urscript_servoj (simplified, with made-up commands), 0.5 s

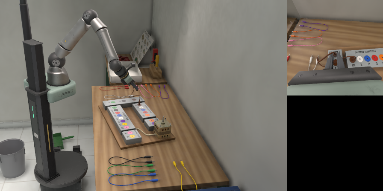R joints 41 33 -37 118 96 42 -121, 304 -496 1001, 55 -33 -76, -50 -87 2, 11. Torso joints 581. Base. Camera -1088 -1636 1805, 72 55 -43, 63 -78 5
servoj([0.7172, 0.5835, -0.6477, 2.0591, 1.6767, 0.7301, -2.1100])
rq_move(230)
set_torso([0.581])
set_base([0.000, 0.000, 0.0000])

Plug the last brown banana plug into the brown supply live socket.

servoj([0.7555, 0.6426, -0.6237, 2.1023, 1.7818, 0.7686, -2.2278])
rq_move(255)
